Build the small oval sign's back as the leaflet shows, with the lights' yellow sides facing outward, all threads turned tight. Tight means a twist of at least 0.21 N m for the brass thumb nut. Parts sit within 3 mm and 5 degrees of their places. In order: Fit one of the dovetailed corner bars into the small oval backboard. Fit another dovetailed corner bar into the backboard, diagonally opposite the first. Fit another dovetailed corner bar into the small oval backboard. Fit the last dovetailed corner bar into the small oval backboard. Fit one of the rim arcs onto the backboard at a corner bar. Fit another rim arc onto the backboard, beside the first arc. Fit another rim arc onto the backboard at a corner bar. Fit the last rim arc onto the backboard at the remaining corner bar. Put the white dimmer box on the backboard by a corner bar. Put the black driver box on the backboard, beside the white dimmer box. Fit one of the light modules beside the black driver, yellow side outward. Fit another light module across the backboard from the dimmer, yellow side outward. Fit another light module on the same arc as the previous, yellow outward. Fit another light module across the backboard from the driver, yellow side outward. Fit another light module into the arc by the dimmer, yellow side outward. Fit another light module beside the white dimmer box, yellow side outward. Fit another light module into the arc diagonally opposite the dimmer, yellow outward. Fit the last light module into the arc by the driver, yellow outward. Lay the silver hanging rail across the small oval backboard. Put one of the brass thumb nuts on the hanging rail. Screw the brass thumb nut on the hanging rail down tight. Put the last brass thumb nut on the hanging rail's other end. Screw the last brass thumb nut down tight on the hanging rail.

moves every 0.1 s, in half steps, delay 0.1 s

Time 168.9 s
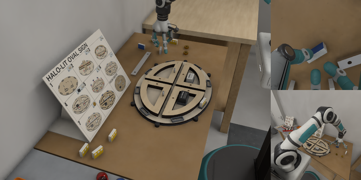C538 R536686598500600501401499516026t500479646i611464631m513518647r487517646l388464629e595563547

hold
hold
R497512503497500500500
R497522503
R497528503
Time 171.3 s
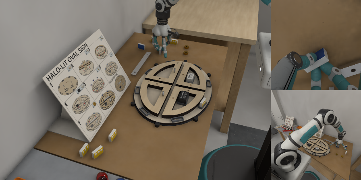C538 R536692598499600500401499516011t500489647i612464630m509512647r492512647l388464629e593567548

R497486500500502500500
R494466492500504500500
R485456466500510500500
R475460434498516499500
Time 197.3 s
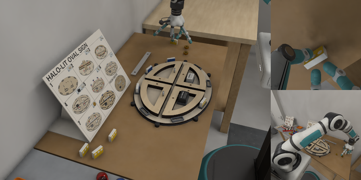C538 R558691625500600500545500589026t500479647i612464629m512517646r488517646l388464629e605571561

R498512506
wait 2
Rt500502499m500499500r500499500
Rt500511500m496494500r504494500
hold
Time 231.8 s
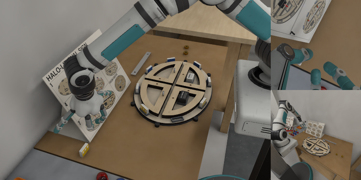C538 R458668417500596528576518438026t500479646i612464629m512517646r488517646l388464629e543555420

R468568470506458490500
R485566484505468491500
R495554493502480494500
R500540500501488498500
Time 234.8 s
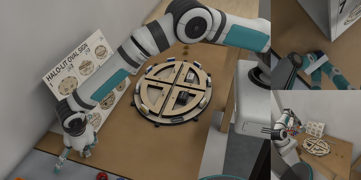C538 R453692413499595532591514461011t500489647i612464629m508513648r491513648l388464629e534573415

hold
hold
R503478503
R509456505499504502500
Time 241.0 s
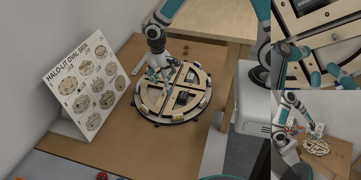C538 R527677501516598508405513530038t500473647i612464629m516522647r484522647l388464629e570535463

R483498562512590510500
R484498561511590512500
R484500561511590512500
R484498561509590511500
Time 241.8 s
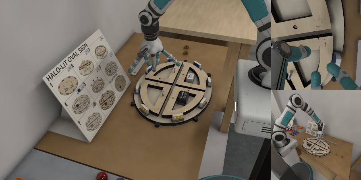C538 R520677528509599504510495599038t500473647i612464629m516522647r484522647l388464629e568543477

R483498565506590508500
R483498565505590507500
R484498568505590507500
R481498568505590507500
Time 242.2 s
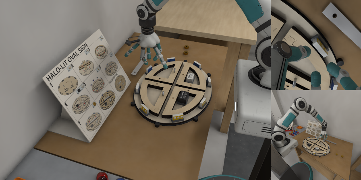C538 R515677543507600502570494571038t500473647i612464629m516522647r484522647l388464629e566549484

R481498571503590508500
R480500575502588507500
R480508575502586507500
R481520571502582504500
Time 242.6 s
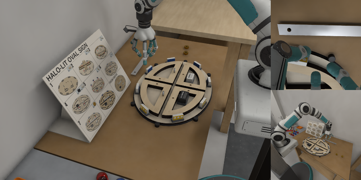C538 R511678559503600500599497512038t500473647i612464629m516522647r484522647l388464629e564560493

R487540552502572504500
R494556529502558504500
R498556511500542503500
R500542503500526503500
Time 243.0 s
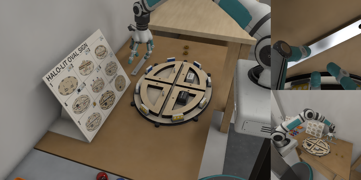C538 R508688567501600499595499468038t500473647i612464629m516522647r484522647l388464629e562572499

R501522498502512501500
hold
hold
hold
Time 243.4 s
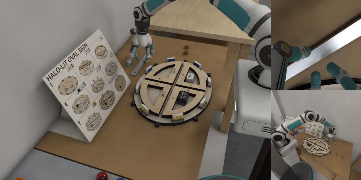C538 R508691567500600500593500463038t500473647i612464629m516522647r484522647l388464629e562573500

hold
R501498498
R500498497
R501498496
R501498496
hold
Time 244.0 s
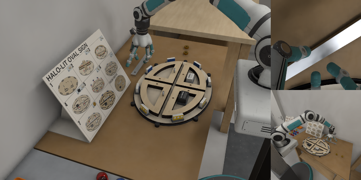C538 R508691566500600500593500463038t500473647i612464629m516522647r484522647l388464629e562573500

hold
R501506498
R503516497502500501500
R503522497
R501520498
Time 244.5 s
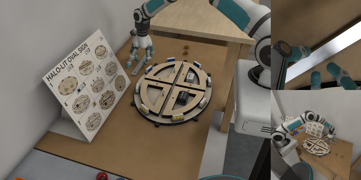C538 R508695566500600500593500463038t500473647i612464629m516522647r484522647l388464629e561574500

R501516498
R501510498
hold
hold
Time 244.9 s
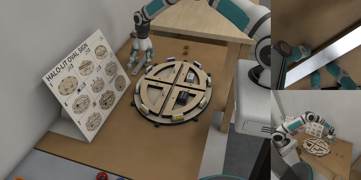C538 R508697566500600500593500463038t500473647i612464629m516522647r484522647l388464629e561576501

R501508498r500501500
R503512497
Rt500499500
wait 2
Rt500503500m499497500r502498500
R503510497499498502500t500504500m498496500r503497500
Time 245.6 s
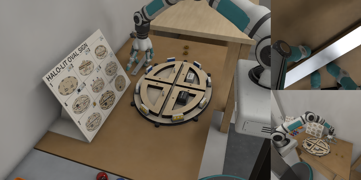C538 R508697566500600500593500463038t500473646i612464629m516522646r484522646l388464629e561576501

hold
Rt500504500m498497500r502497500
Rt500504501m498497501r502497501
Rm498497501r502497501
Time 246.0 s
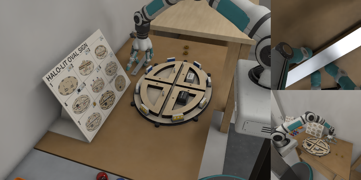C538 R508697567499600500593501463030t500478646i612464629m513519646r486519646l388464629e561576501

Rt500505500m498496500r501499500
Rt500504497m498497498r502498498
Rt500510494i496501504m495493495r505493495l504501504
Rt500516491i494502505m492488493r509488493l506502505
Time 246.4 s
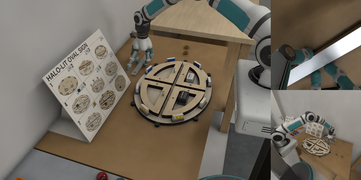C538 R508697567499600500593501463026t500479646i612464630m512518646r487518646l388464630e561576501

Rt500516491m492488493r508488493l506502505
Ri494502505l506502505
Ri494502505r506489494l506502505
Ri494502505l506502504
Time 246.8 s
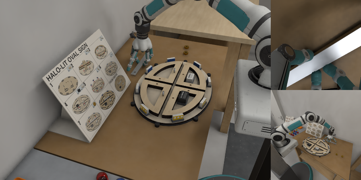C538 R508697567499600500593501463024t500480645i605466636m511517645r489517645l395466636e561576501

Ri494502504m494489494l506502504
Ri495501503l506502504
Ri496501503l507502504
Ri495501503l507502504
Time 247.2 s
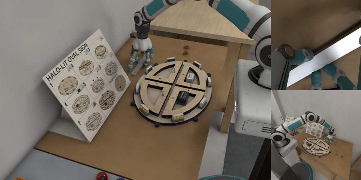C538 R508697567499600500593501463024t500480646i599468641m511517645r489517645l403468641e561576501

hold
Ri500500499m494488494r505488494l505502502
Ri499500500
R504498495i498501501l503501501
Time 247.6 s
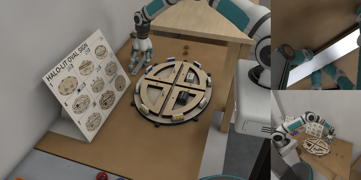C538 R508697567499600500593501463024t500480646i595469642m511517645r489517645l410471644e561576501

R505480494i495502502
R508452488
R514422478
R527418454i498501501r505488494
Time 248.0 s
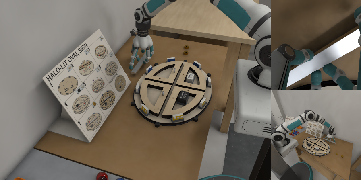C538 R510688564499600500593501464024t500480646i590471644m511517645r489517645l411471645e563568498

R540432426
R550456406
R558478397
R561492394498498499500
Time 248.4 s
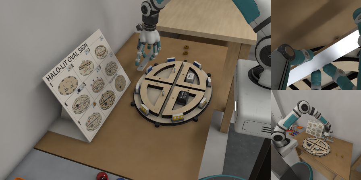C538 R520679546499600500593501464024t500480646i589471645m511517645r488517645l411471645e570549487

R560496391m495487494
R558498394
R555500402
R548502414
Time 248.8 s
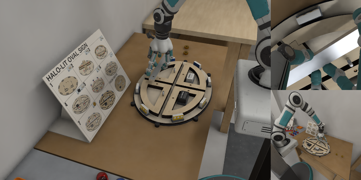C538 R532679524499600500593501464024t500480646i589471645m511517646r488517645l411471645e576537476

R542504428
R532510445
R523516462m495487493r504487494
R514514478
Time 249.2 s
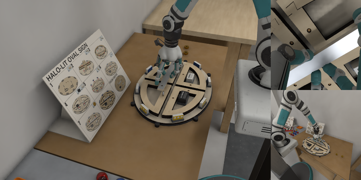C538 R539681511500600500593500464024t500480646i589471645m511517646r488517645l411471645e578534471

hold
hold
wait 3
R503498500
hold
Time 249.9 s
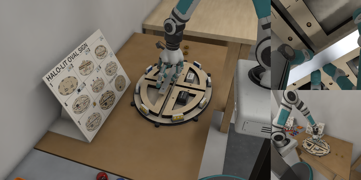C538 R539682510500600500593500464024t500480646i589471645m511517646r488516646l411471645e578534471

Rm496487493
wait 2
R503498500500498500500
R502498501500498497500
hold
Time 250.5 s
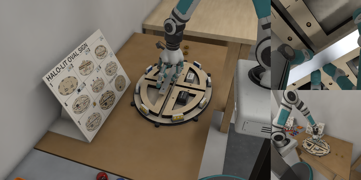C538 R539682510500600500594500465024t500480646i589471645m511516646r488516646l411471645e578534471

R502496501500498497500
R503500500
R503504500
R504508498
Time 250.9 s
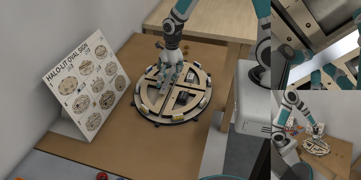C538 R539683511502600499594498466024t500480646i589471645m511516646r488516646l411471645e577535472

R503508500m497487493r503488493
R501508498
R501506498
R503506500
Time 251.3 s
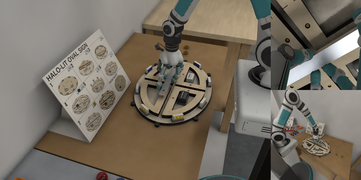C538 R539685511502600499594498466024t500479646i589471645m511516645r488516645l411471645e576536473

R503508500
R501508498
R501508498
R503508500
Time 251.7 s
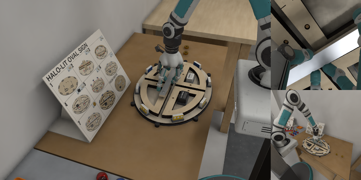C538 R539687510502600499594498466024t500479646i589471645m511516645r488516645l411471645e575537474

R502508501
R500508500m498487494r503489495
R501508498
R503504500
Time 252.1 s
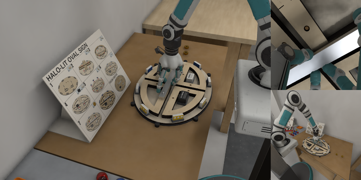C538 R539689511502600499594498466024t500479646i589471645m511516645r488516645l411471645e574538475

hold
hold
R503498500
hold
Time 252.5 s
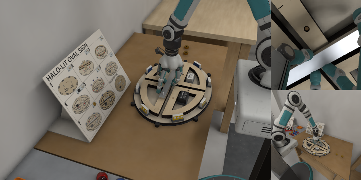C538 R539689511502600500594498466024t500480646i589471645m511516645r488516645l411471645e574538475

hold
hold
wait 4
R501500498t500512494m498491496r502492497
R501502498t500503498m500497499r501498499
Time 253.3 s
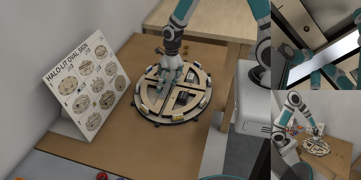C538 R539689511502600499594498466024t500480646i589471645m511516645r488516645l411471645e574538475

Rt500499500m501500500r499500500
Rr499500500
R503498500t500499500m501500500r499500500
R502494501t500499500m501501500r499501500
R500484500t500496500i502499499m502503500r497503500l498500499
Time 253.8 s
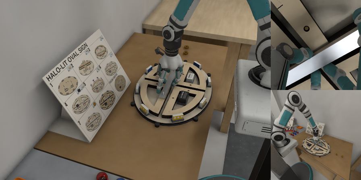C538 R540689511502600499594498466028t500477646i589471645m512518646r487517646l411471645e574538475

R501474498t500496500m503504500r497504500
R503474500i504499498r498503500l496499498
R503478500t500498500i512496493l489496494
R501486498i516495490m502502501r499502501l487496492
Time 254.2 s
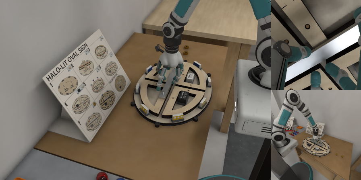C538 R539685511502600500594498466036t500473646i592470644m515521646r484521646l408470643e576535473

R501494498t500499500i515495490l485495490
Ri512496491l488496491
Rl491497493
Rt500499500r499501500
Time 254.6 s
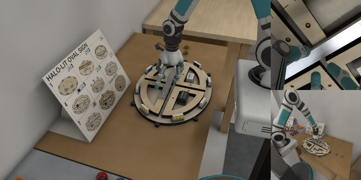C538 R539684510502600499594498466039t500472646i609465632m516523647r484522646l391465633e577535472

Rt500491503i498500501m505507503r495508503l502500501
Rt500471506i489503508m517523506r483524506l511503509
Rt500456504i480506513m529540503r472540503l520506513
Rt500452498i478507513m531542497r470542497l522507513
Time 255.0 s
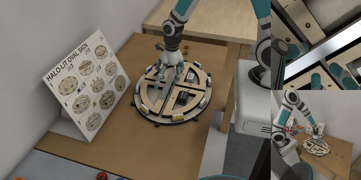C538 R539684510502600499594498466074t500454651i605466635m526536652r474536651l395466635e577535472

Rt500467495m522530494r478530494
Rt500479495
hold
hold
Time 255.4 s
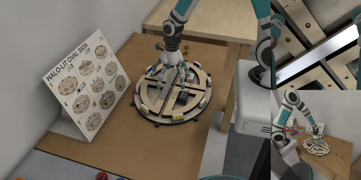C538 R539684510502600499594498466158t500411647i586472646m552571647r448572647l413472646e577535472

Rt500503500i497501500m500500499r500499499l504502501
Rt500508502i490503503m494492503r506492503l509503503
Rt500529508i483506505m489485505r511485505l517506505
Rt500529507i483506505m489485505r511485505l518506505
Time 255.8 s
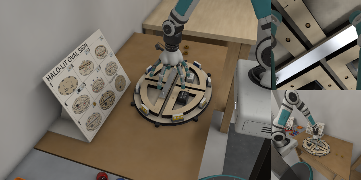C538 R539684510502600499594498466154t500414648i580474648m550569648r450569648l419474648e577535472

Rt500529504i482506503m489485503r511485503l518506503
Rt500522501i482506502m489485502r511485502l518506502
Rt500517499i482506501m489485501r511485501l518506501
Rt500514498i482506500m489485500r511485500l518506500
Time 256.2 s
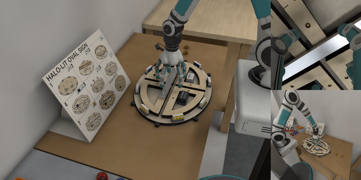C538 R539684510502600499594498466099t500450654i559481652m536550652r464550652l441481652e577535472

Rt500511497i483506499m489485499r511485499l518506499
Rt500511496i483506498m489485498r511485498l517505498
Rt500511494i485505497m491488497r509487497l515505497
Ri488504497m494491497r507491497l511504497
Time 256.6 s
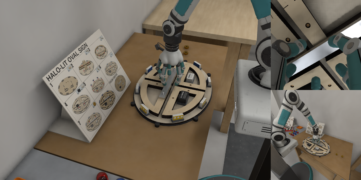C538 R539684510502600499594498466060t500465650i538488651m523532651r477532651l462488651e577535472

R503496503500498500500i492502497m496494497r504494497l508503497
R508486518500492500500i495501497m497495497r503496497l505502497
R517476538500482500500l503501498
R527476563500468500500
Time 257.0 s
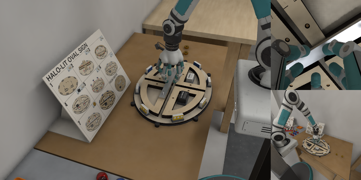C538 R540682513502600500595498470043t500471646i528491647m518524648r482524647l472491647e579534473

R534484583500456500500
R539494595499444502500
R541498599499436502500
R541498599500430500500
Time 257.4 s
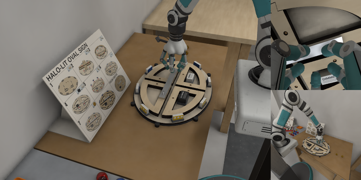C538 R547679531501600499600499506041t500471646i527491646m517523647r483523647l473492647e583537481

R539498595500428500500
R539498592500426500500
R538498591502426501500
R538498591502426501500
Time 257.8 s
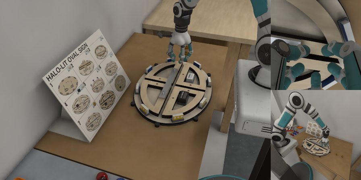C538 R556679552501600499583499556041t500471646i527491646m517523647r483523647l473492647e586543491

R538498594502426501500
R538498594500428500500
R538500594500432500500
R538508591502438501500
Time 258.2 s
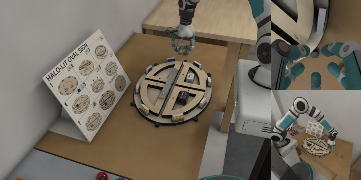C538 R564679573501600499542501591041t500471646i527491646m517523647r483523647l473492647e590552501

R536516584502446501500
R529528567502456501500
R521538550503466500500
R513540527503478500500
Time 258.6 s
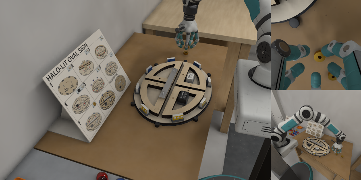C538 R570685590500600499506501600041t500471646i527491646m517523647r483523647l473492647e593564511

R506532511503488500500
R502518501
hold
R501498498500500500500
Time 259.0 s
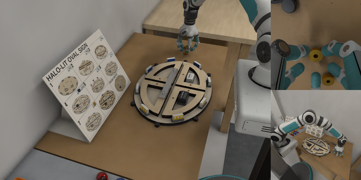C538 R571691593500600500498500600041t500471646i527491646m517523647r483523647l473492647e592568513

hold
hold
hold
hold
R500496494
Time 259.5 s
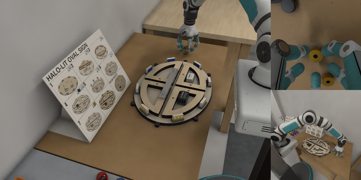C538 R572691593500600500498500600041t500471646i527491646m517523647r483523647l473492647e593568513

hold
hold
hold
R501506498
R501516498
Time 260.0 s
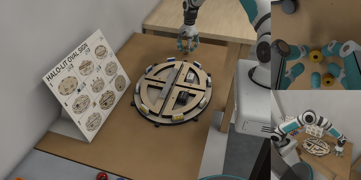C538 R571691593500600500498500600041t500471646i527491646m517523647r483523647l473492647e592568513

R501520498
R501518498
R501516496502502501500
R501510496
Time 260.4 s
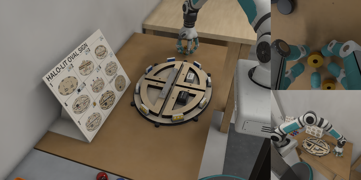C538 R571695593500600500498500600041t500471646i527491646m517523647r483523647l473492647e592571514

R501504498
hold
hold
hold
